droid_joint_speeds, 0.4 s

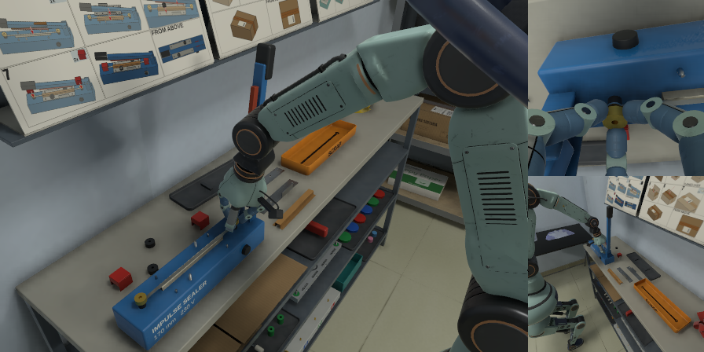R joints -2 6 112 -6 34 -45, 472 0 929, 29 -4 -96, 61 78 15, 16, tips 0 -16 146, 13 8 146, -14 9 146. Torso joints 165. Base. Camera 50 498 1489, 47 -68 -57, -82 -58 1

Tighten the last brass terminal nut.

[-0.24, 0.13, -0.19, -0.67, 0.39, 2.17, 1.00, 0.000, 0.013, -0.007, -0.014, -0.009, -0.011, 0.014, -0.010, -0.010, 0.000, 0.000, 0.000, 0.000]
